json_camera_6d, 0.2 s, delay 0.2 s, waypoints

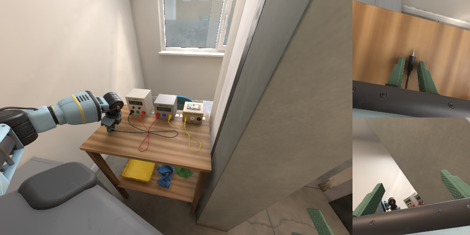R 254 208 222, -17 -91 38, 83 8 55, 110. L -381 65 687, -40 67 63, 18 -61 77, 26. Base. Head 28 39. Camera 503, 0 -78 -63
{"right": {"position": [0.254, 0.208, 0.222], "rotation": [0.531, -0.405, -0.744, 0.831, 0.077, 0.551], "gripper": 0.110}, "left": {"position": [-0.381, 0.065, 0.687], "rotation": [-0.897, -0.424, -0.126, 0.182, -0.614, 0.768], "gripper": 0.026}, "base": [0.000, 0.000, 0.000], "head": [0.487, 0.682]}

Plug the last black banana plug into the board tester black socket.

{"right": {"position": [0.253, 0.208, 0.223], "rotation": [0.531, -0.405, -0.744, 0.831, 0.077, 0.551], "gripper": 0.110}, "left": {"position": [-0.381, 0.071, 0.692], "rotation": [-0.897, -0.425, -0.124, 0.185, -0.614, 0.767], "gripper": 0.026}, "base": [0.000, 0.001, 0.000], "head": [0.486, 0.681]}
